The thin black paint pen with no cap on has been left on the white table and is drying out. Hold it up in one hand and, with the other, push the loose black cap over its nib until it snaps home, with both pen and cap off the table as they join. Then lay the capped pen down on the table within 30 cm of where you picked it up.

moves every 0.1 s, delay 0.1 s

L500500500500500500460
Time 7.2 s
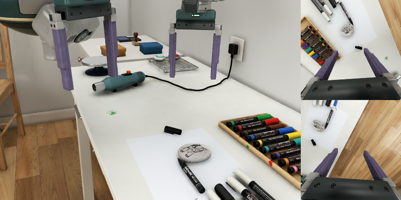C522 R475544377504600499427503431080e418498379 L524555418500600496401500516080e543507471

L499503497499499500460
L498507492497497500460
L497513483495494500500
L495519475492490499460
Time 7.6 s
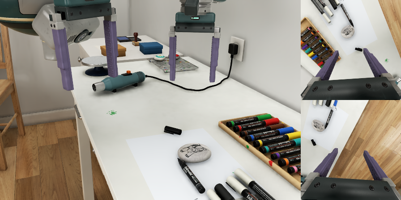C522 R475544377504600499427503431080e418498379 L524557416500600493401501514072e543508471

L494525468489488499464
L494529466487487499500
L494531465486486499500
L495531466486485499500
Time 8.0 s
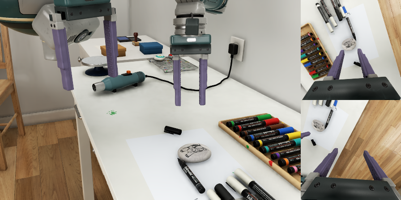C522 R475544377504600499427503431080e418498379 L521568403503598478400503496036e542515467

L496532468487485499500
L497532471488486499500
L497529478489489499500
L499526484491491499500
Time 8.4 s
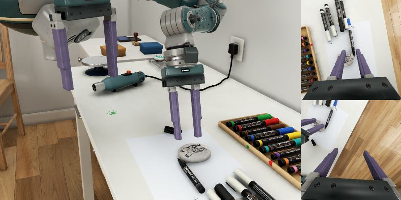C522 R475544377504600499427503431080e418498379 L520581390510593463403501475032e539525462

L500520490494495499500
L501515494
L501508497499499500500
hold
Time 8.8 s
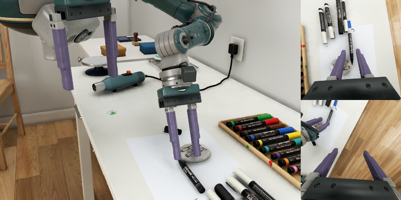C522 R475544377504600499427503431080e418498379 L520589386514590458405500469032e536531461

hold
L500501500
L500506499
L500511498
L500514497500501500500
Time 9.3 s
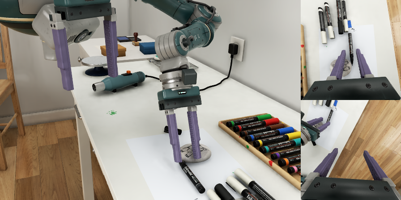C522 R475544377504600499427503431080e418498379 L520590386514590458405500469032e535531461

L501514497
L501511498
L500507499
L500504499
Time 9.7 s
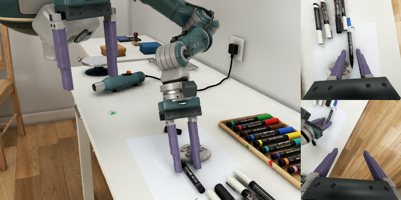C522 R475544377504600499427503431080e418498379 L520596385513590458405500470032e534533461

hold
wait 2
R500500500500500500460 L500500500500500500468
R500500500500500500460
R500500500500500500460
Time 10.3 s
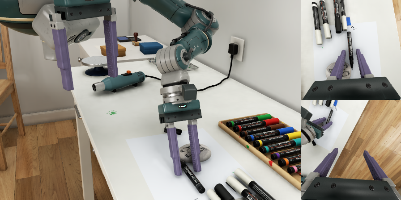C522 R475544377504600499427503431080e418498379 L520597385513590458405500470032e534534460

hold
R500500500500500500460
R500500500500500500464
hold
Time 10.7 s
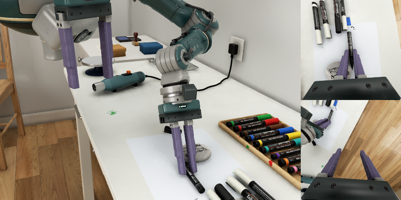C522 R475544377504600499427503431054e418498379 L520597385513590458405500470013e534534460

hold
hold
hold
L500496500
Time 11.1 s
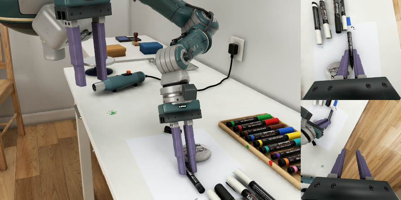C522 R475544377504600499427503431032e418498379 L520597385513590458405500470013e534534460

L500490500
L500486500501499500500
L500486500501497500500
L500489501501493501500
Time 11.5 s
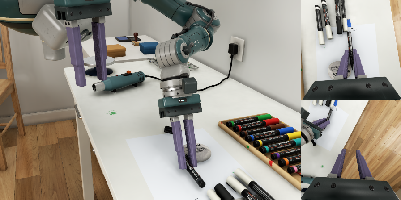C522 R475544377504600499427503431032e418498379 L520593385514590459405500469013e534533460

L501494501503488502500
L501497501504485503500
L500498501504482503500
R502502501499499499500 L500498503504481503500
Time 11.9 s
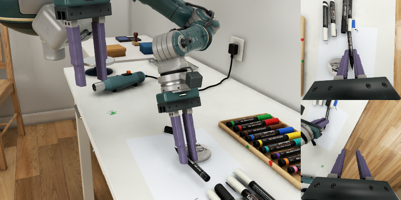C522 R475544377504600499427503431032e418498379 L520590385518592465412499452013e534533457

R505506504498498497500 L500498502504482504500
R509511508497496493500 L501498502505482504500
R514517512495493490500 L501498502505481503500
R518521514494491488500 L500498502504481503500
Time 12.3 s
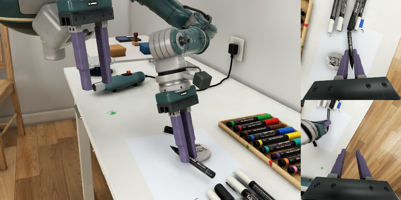C522 R478547379511599496430505428032e417500379 L520589386521595476428498431013e531535452

R519522515494490487500 L500498502504482503500
R520521515494490486500 L500498502504482504500
R520521515494491486500 L499497502504482504500
R520522514494491486500 L499498503505481503500
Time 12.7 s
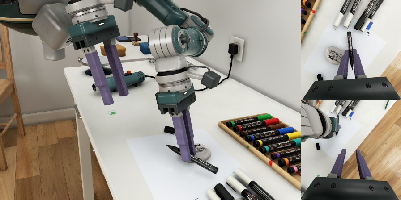C522 R486556385530595489443509419032e415507378 L520588387521597487449500414013e528537447

R519522513493490486500 L499498502505481503500
R518521511493491487500 L499498502504482503500
R517518510495492489500 L499498502504482504500
R514515506496494491500 L499497502504482504500
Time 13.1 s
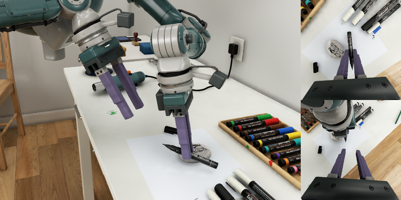C522 R493565390549586486455511411032e413516378 L520588388518598499473504404013e525537442

R510510503497496494500 L499497501504481503500e499493489
R505506501498497496500 L499498502505482503500e502490490
L499497502505482503500e502489490
R500501499500500500500 L498497501504482504500
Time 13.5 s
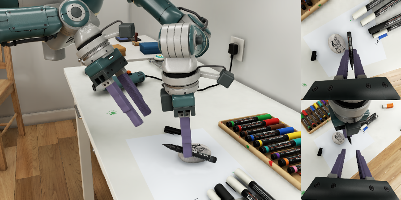C522 R497569392556581486462511408032e412520379 L519587389512599510499510400013e524535437

L498497501504481504500e501491492
R500500500 L498498502504481504500e502490493
L499497502504481503500e502490494
L498497501504482503500e502491494
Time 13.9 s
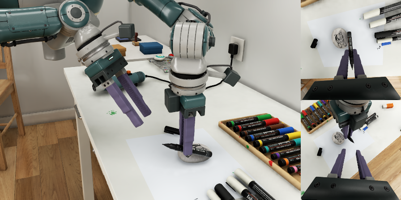C522 R497569391556582486461510408032e412520380 L519585389503598518526516405013e525531434

L498497501504482504500
L498497501504482504500e502491494
L497497501505482504500
L498497500504482503500e502491495
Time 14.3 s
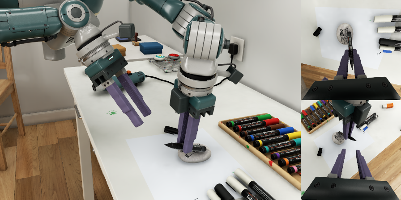C522 R497569392556582486461510408032e412520380 L518584390492597523548524416013e525528432

L498498500504482503500
L499497501504481503500
L497497500504481504500
L497497500505482504500
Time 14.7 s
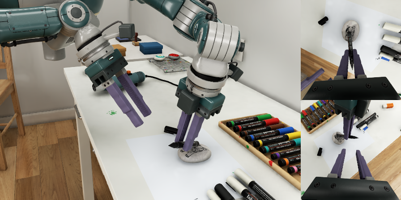C522 R497569391556582486461510408032e412520380 L517583390481595525567531433013e525525430

L497497500505482504500
L498497500504482503500
L498497500504481503500
L497497500504481504500
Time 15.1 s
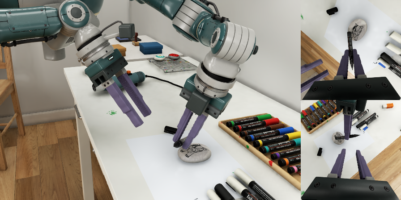C522 R497569391556582486461510408032e412520380 L516582390470592525580539455013e525525430

L498497499505481504500
L498497499505482503500
L498497499504482503500
L498497499504482503500
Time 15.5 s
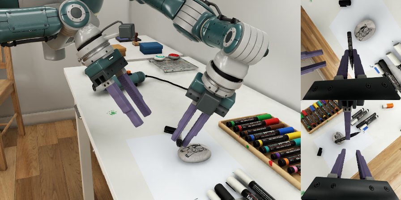C522 R497569391556582486461510408032e412520380 L515580389459589521587545481013e526525430

L498497499504482504500
L498497498504482504500
L498497499504481504500e507501509
L498497499505481503500
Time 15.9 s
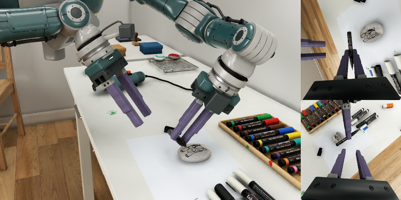C522 R497569391556582486461510408032e412520380 L514579389450585514586550506013e527526433

L498497498504482504500
L498497498504482504500
L498497498504482504500
L498497498505481504500
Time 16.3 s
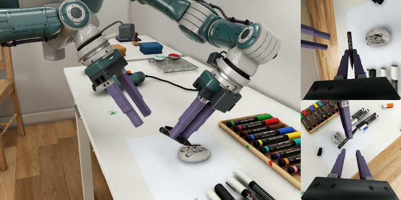C522 R497569391556582486461511408032e412520380 L513578388443582505579553532013e529527437

L498497498504482503500
L499497498504482503500
L499497498504482504500
L499497498505481504500
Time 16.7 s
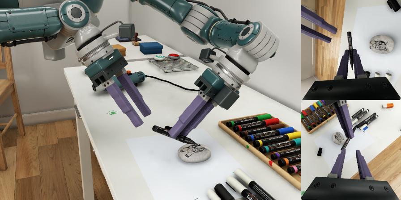C522 R497569392556582486461511408032e412520380 L512577387439579494565554554013e531530443

L499497498505481504500
L498498499503486503500
L499499500501493502500
hold
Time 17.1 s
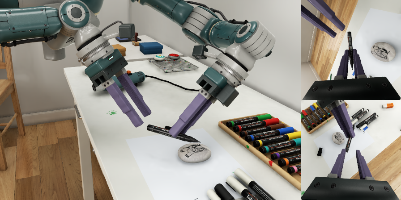C522 R497569392556582486461511408032e412520380 L512576387438577484548553570013e533531449

L500500500500500500500
hold
hold
L500499499502493501500
R500500500501500500500 L499498497504486502500
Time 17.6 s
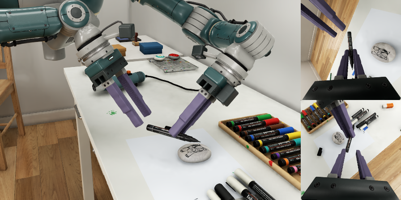C522 R497569391556582486461510408032e412520380 L512576387438577484547553570013e533531450

R500500500 L498498498503486503500
L497498499502490503500
L498499500501495501500
hold
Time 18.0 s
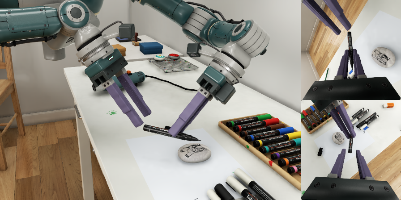C522 R497569391556582487461511408032e412520379 L511575386439575477533551579013e534532454

L500500499500500500500
hold
L500500500
R501502499
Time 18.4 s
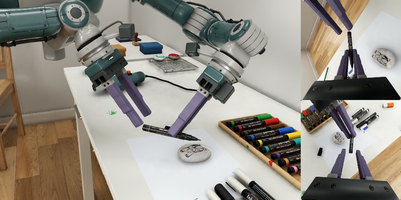C522 R497569391556582486461511408032e412520379 L511575386439575476531551580013e534532454

R504506498
R507510498
R509513498
R508513498
